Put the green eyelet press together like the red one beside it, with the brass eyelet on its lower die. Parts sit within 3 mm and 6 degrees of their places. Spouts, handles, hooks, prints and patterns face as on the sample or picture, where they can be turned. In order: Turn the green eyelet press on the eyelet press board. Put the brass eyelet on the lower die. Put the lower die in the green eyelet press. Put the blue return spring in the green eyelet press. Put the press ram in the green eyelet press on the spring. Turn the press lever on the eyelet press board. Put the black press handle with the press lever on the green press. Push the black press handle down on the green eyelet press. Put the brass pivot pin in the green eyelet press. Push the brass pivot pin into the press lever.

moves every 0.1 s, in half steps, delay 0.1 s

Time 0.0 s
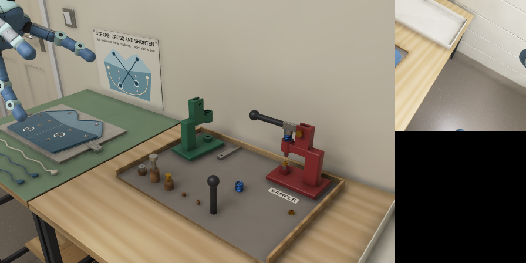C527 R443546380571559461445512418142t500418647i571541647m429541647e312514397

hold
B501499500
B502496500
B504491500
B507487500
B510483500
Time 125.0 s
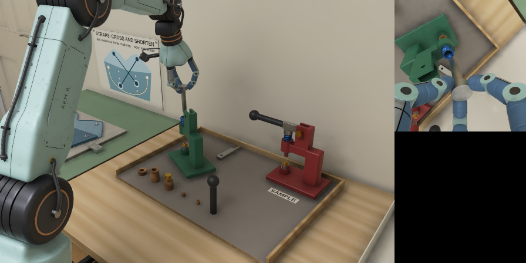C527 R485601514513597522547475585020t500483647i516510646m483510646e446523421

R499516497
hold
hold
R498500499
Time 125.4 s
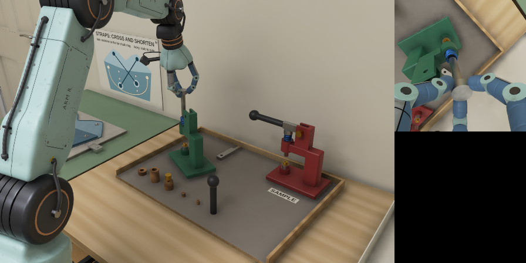C527 R485603513512597520547477585020t500483647i516510646m483510646e446523422

hold
R500504500
R500508500
R500510500
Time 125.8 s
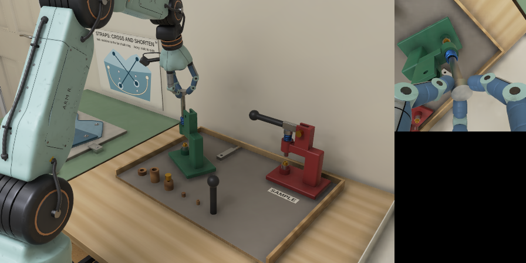C527 R485604513512597520547477585020t500483647i516510646m483510646e446524422

R500510500
R500510500
R500510500
R500508500
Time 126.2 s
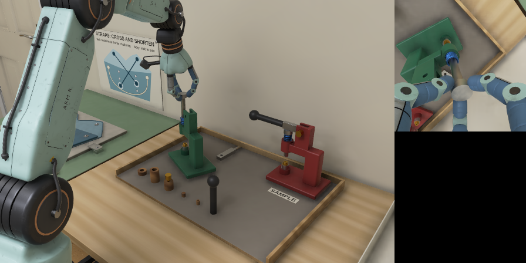C527 R485606513512597520547477585020t500483647i516510646m483510646e446524423

R500508500
R500510500
R500510500
R500510500
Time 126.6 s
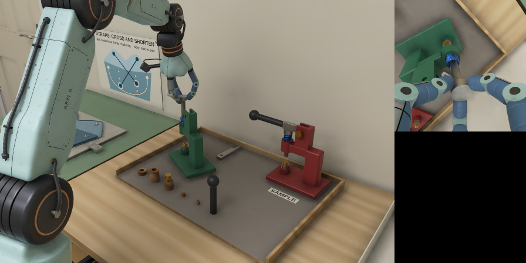C527 R485609513512597520547477585020t500483647i516510646m483510646e446524423

R500508500
R500508500
R500510500
R500510500
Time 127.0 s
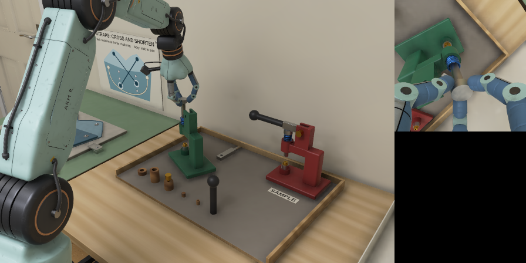C527 R485611514512597520547477585020t500483647i516510646m483510646e447525424

R500510500
hold
hold
hold
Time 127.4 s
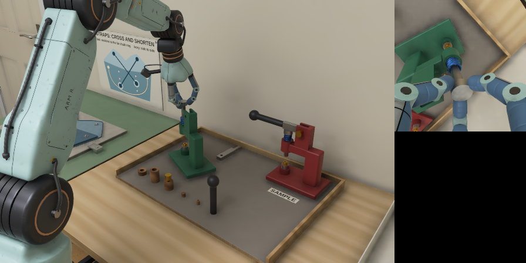C527 R485612514512597520547477585020t500483647i516510646m483509646e447525424

R500510500
R500524500i482488489m521490488
R500530500498500499500
R500528500
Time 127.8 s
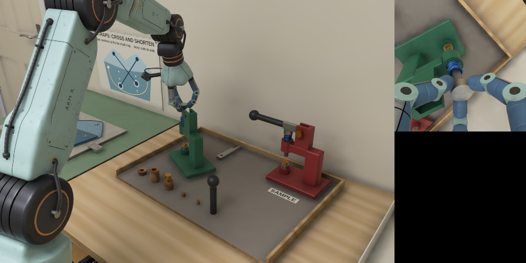C527 R485617513512597519547477585020t500483647i516509646m483510646e447526426

R500526500
R500524500
R500514500
hold
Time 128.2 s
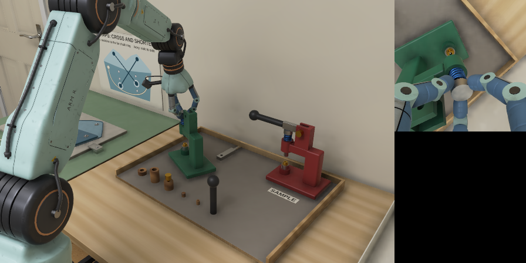C527 R485622514512597519547477585020t500483647i516509646m483510646e448527427

hold
hold
R500502500
R500506500
R500506500
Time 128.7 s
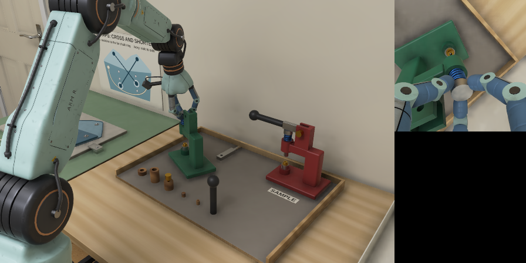C527 R485622513512597519547477585020t500483647i516509646m483510646e448527427

R500504500
R498502499i481490489
hold
R500500500
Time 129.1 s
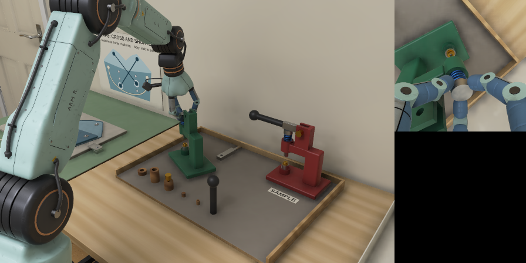C527 R485623513512597519547477585020t500483647i516509646m483510646e448527427

hold
R500502500t500512494i486492492m516492491
Rt500504498i495497498m506497498
Rt500499500i501500500m499500500
Rt500497500i503501500m497501500
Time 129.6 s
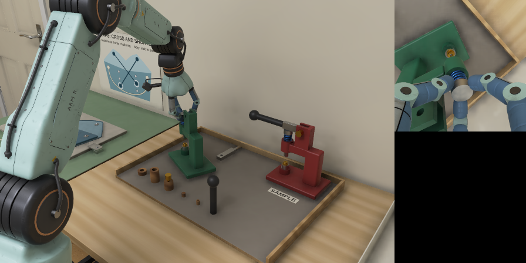C527 R485623513512597519547477585022t500482647i517510646m482510646e448527427

Rt500495500i504502500m496502500
Rt500490500i507504500m493504500
Rt500492500i505503500
Rt500496500i503502500m498501500
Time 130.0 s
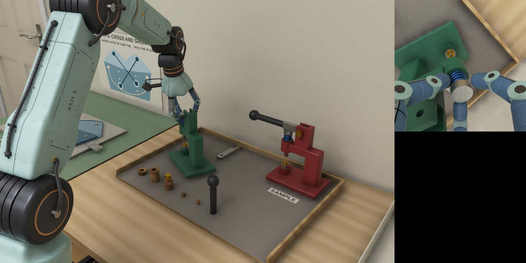C527 R485623513512597519547477585037t500474647i523513646m476514646e448527427

hold
hold
R500482500
R500466500
R500464500
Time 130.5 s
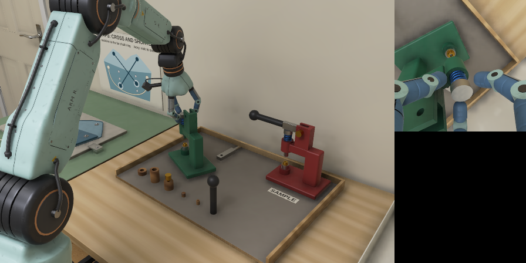C527 R485621513512597519547477585038t500473647i523513646m477513646e448526426

R500468500
R500482500
hold
hold
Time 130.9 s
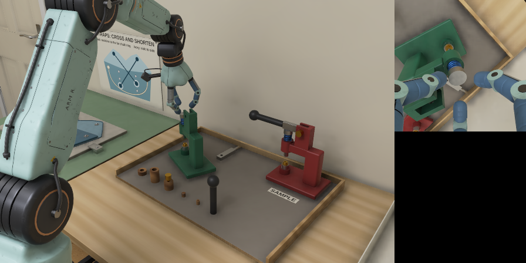C527 R485615513512597519547477585037t500473647i523513646m477513646e447526425

hold
Rt500492503i507504503m493504503
Rt500474505i522513505m478513505
Rt500460503i538522503m462522503
Rt500456498i540523498m460523498
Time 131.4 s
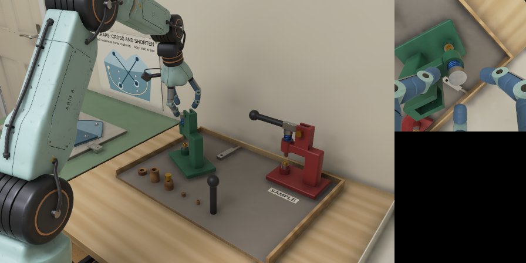C527 R485615513512597519547477585082t500450652i542524652m458524652e447526425

Rt500469495i529517495m471517495
Rt500483495
hold
Ri502501499
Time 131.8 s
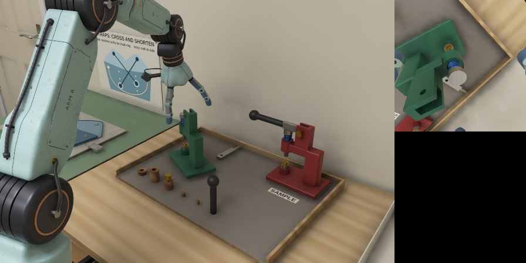C527 R485615513512597519547477585142t500419647i570541647m429541647e447526425

Rt500499500
hold
R502496501500502500500t500506501i495497500m505497500
R513482500506508500500t500513500i490494500m510494500
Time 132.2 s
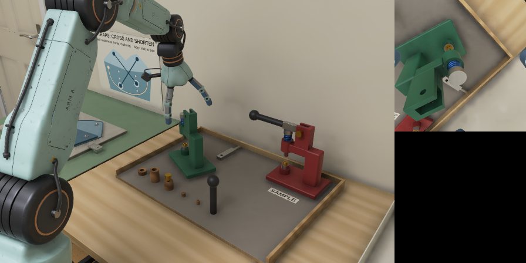C527 R485615514512597519548477585142t500419647i570540647m430540647e447526425

R528464500513516500500i490494500
R543444499519526501500t500509499i491495499m509495499
R555434501523534500500t500506499i491495499m509495499
R570444502523538502500t500505500i490494500m509495500
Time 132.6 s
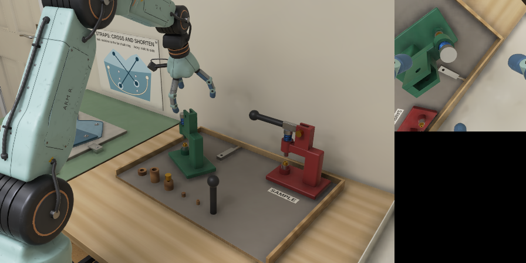C527 R492606514515595528560469574119t500432647i558534647m441534647e447524422

R586462504518542504500t500505500i490494500m510494500
R594492505507544503500t500506500i489494500m511494500
R592520506498546499500t500508500i490494500m510494500
R576540507490548492500t500508500i491495500m510494500
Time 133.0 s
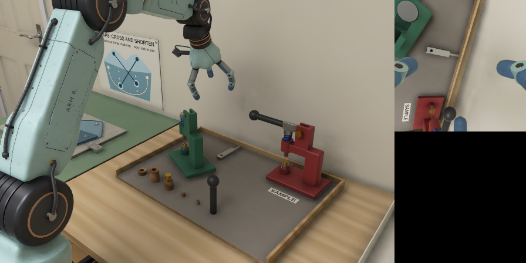C527 R514601515524593529582465545093t500440646i545526646m455526647e454527424

R564552507485546488500t500508500i496497500m504497500
R545546506485536488500t500508500i497498500m504498500
R531534503489526489500t500509500i498499500m502499500
R515516501496514494500t500502500i493496499m508496499
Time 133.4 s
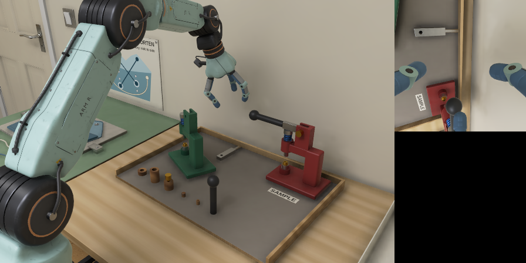C527 R524610516536593512589462526080t500449646i540523647m460523647e458536433

Rt500516498i476486494m524486494
R498500499t500506499i494496499m506496499
Rt500501500i506504501m494504501
R498496499
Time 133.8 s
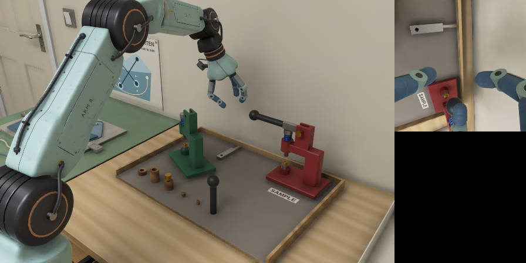C527 R525611515538592510589461522057t500459646i530517645m470517645e459538435

R493478491
R485456482
R478432473
R476416468m499500500
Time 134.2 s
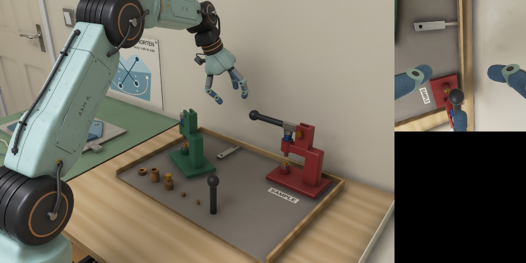C527 R522602512538592510589461522073t500455646i538522646m462522647e456533431

R473408462498500499500
R472404460
R472406462
R472406462
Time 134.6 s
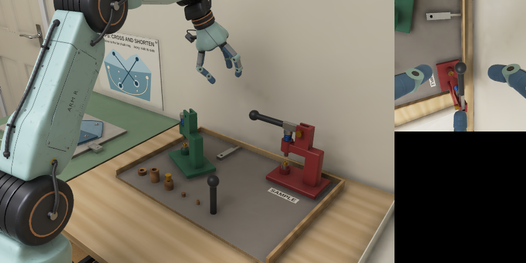C527 R517584505538592510589460523073t500455646i539523646m462522647e452526424

R472404462
R472406462
R473408462
R472406462
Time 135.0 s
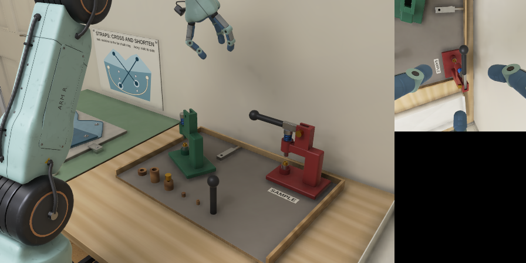C527 R511564496538592510589460523073t500455646i539523646m461522647e447520416

R472406462
R472406462
R473408462
R477418466
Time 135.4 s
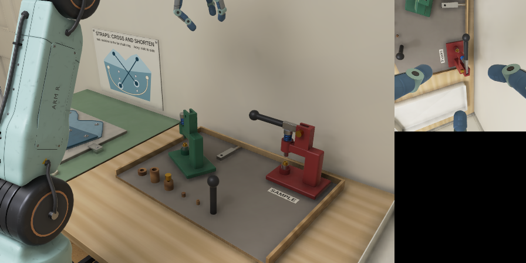C527 R505543488538592510589460523073t500455646i539523646m461522647e444517410

R488472485
R504536508
R517578523
R521592529
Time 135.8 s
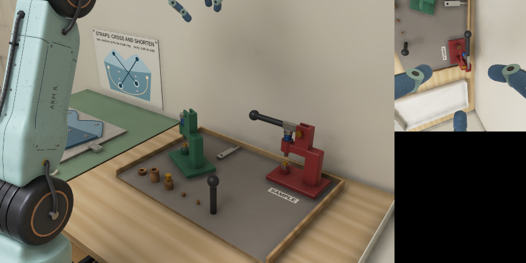C527 R503541486538592509589461523073t500455646i539523646m461522647e443516409

R521598529
R521600529
R521598529
R521598529
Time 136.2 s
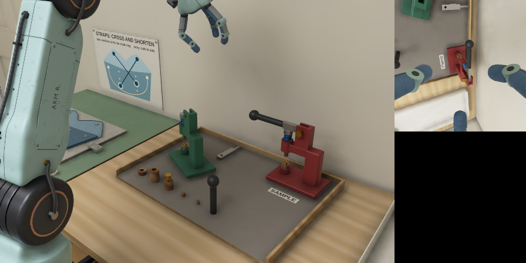C527 R508563493538592509589461523073t500455646i539523646m461522647e444517410

R522598527
R522600527
R521598529
R520598531
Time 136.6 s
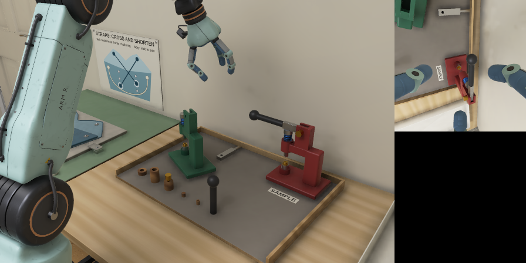C527 R513587500538592509589461523073t500455646i539523646m461522647e448522418

R519600529
R521600529
R521598529
R521598529
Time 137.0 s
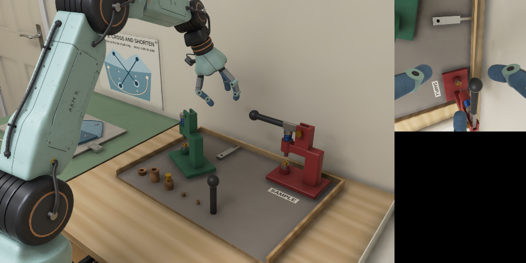C527 R517607505538592509589461523073t500455646i539523646m461522647e452527425

R521600529
R522598527
R522598527
R520592527
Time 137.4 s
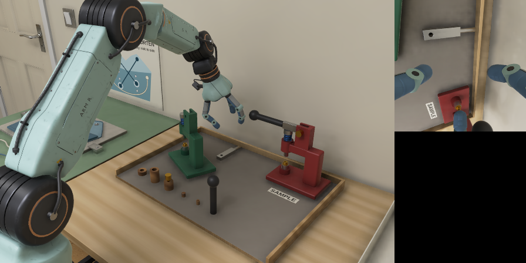C527 R522628511538592509589461523073t500455646i539523646m461522647e458537434

R516572521500498500500
R510548514
R504524508
hold
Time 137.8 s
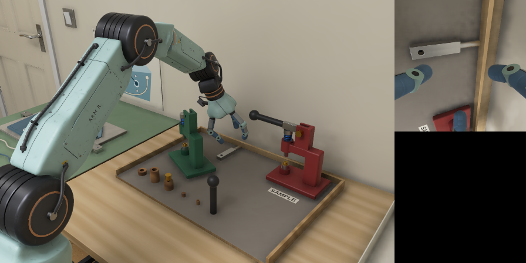C527 R525643516538592509589461524073t500455646i539523646m461522647e463547442

R500500500
hold
R500502500
R499516497
R499532497503500499500
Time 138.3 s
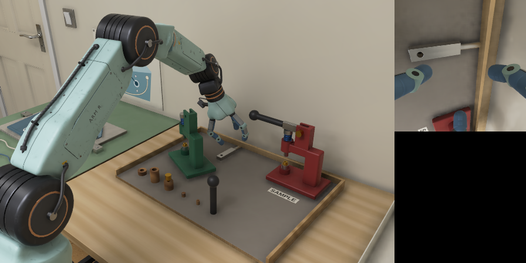C527 R525643516538592509589461524073t500455646i539523646m461522647e463547442

R499538497
R498534499
R500518500
hold
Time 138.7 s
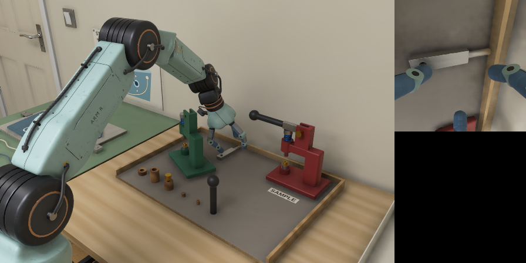C527 R525651515538592510589460523073t500455646i539523646m461522647e464550443

R500500500
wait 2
R500504500
R500506500
R500508500
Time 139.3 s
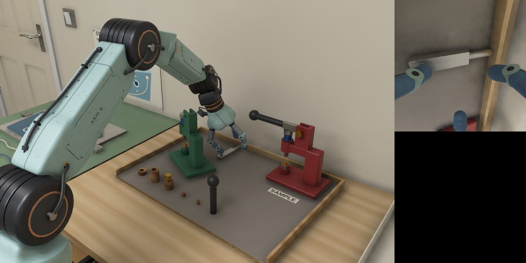C527 R525651515538592510589460523073t500455646i539523646m461522647e464550444

R500510500
R500510500
R500500500
hold
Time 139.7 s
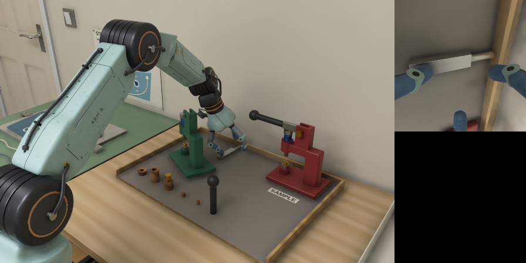C527 R525653515538592511589460523072t500456646i539523646m461522647e464551444

Rt500499501
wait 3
R500504500t500499500
R501504496
R504504482
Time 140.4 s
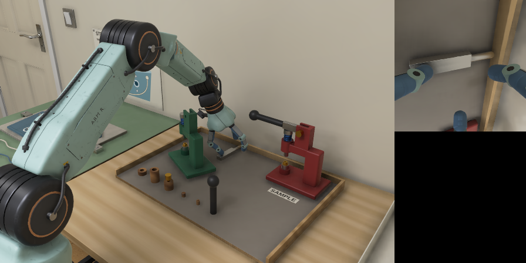C527 R525652515538592510589461523072t500456647i539523646m461522647e464551444

R508504467t500498500
R512502455498502499500
R514502450
R512500451t500498500
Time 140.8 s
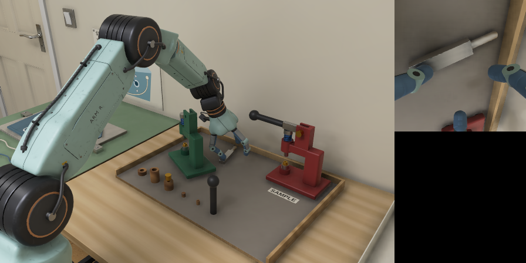C527 R526653508538592510589461522073t500456646i539523646m461522647e464547441

R512500451
R512502451
R513502449
R513502449t500497501
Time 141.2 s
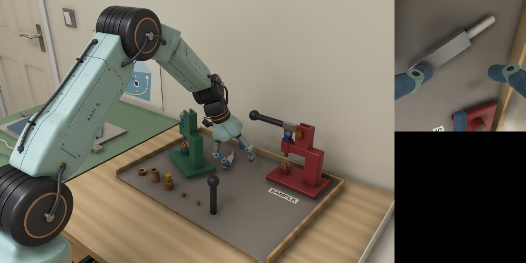C527 R529653497538592510589461522073t500456646i539523646m461522647e465542436

R512502451
R510502455
R510504463
R508504479
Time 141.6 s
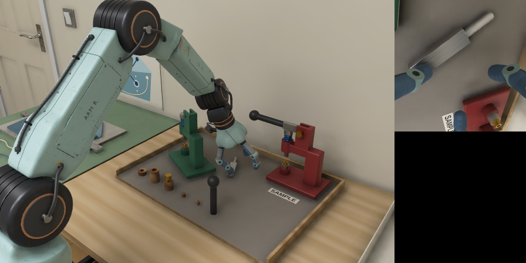C527 R531652487538592510589461522073t500456647i539523646m461522647e466538431

hold
hold
hold
R504502484
R506502466
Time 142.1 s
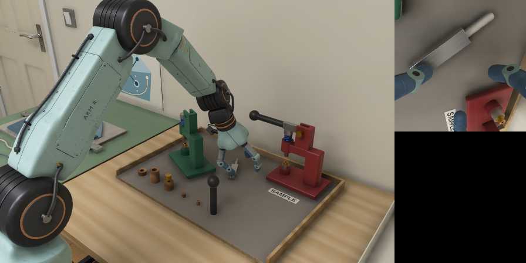C527 R531653485538592509589461522073t500456647i539523646m461522647e466537429

R508504456t500497500
R509504454
R509502454t500496501
R509502454t500496501
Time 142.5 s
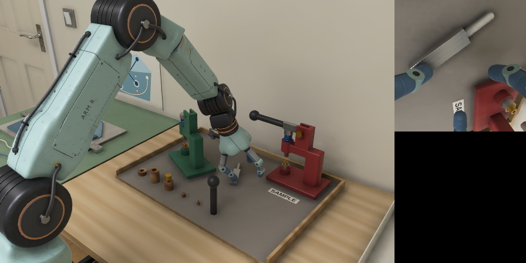C527 R533653477538592510589461522073t500456646i539523646m461522647e466535426

R507502458
R507504464
R505504481
hold
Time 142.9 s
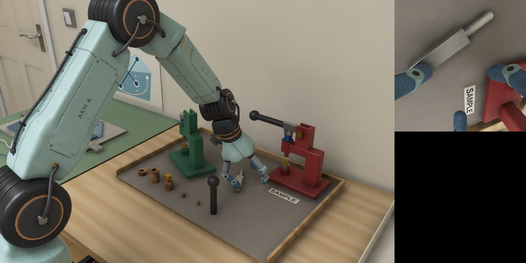C527 R534652468538592510589461522073t500456647i539523646m461522647e466532421

hold
R503482499t500496500
R501460503498498499500t500498500i494496493m505497494
R499438519492488499500i489493486m510494487
